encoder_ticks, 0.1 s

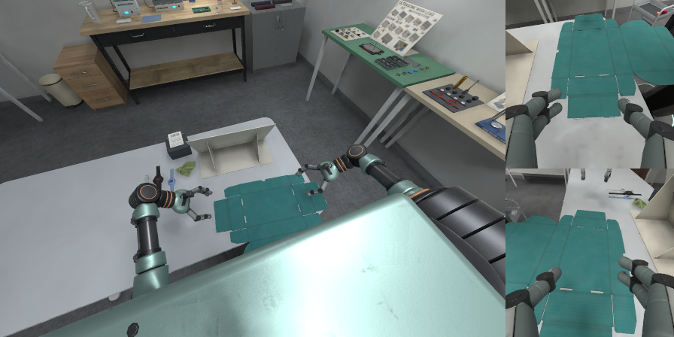R joints -12 50 81 105 -80 -22, 367 -363 155, 9 78 -61, 99 -3 10, 80, tips 0 -49 146, 12 48 147, -12 48 147. L joints 3 -2 95 43 -101 -7, 417 62 155, -8 -69 -72, -97 21 -9, 79, tips 0 49 146, 12 -47 147, -12 -47 147. Torso joints 826. Base. Head -20 57. Camera 117 -30 824, 51 -18 -84, -34 -94 0
1911,2613,2967,3240,1141,1795,80,0,-49,146,12,48,147,-12,48,147,2087,2027,3129,2535,901,1974,79,0,49,146,12,-47,147,-12,-47,147,826,0,0,2048,1820,2700

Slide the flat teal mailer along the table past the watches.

1912,2612,2969,3237,1141,1798,80,0,-49,146,12,48,147,-12,48,146,2088,2029,3126,2539,902,1973,80,0,50,146,12,-48,147,-12,-48,147,826,-9,-25,2039,1820,2700
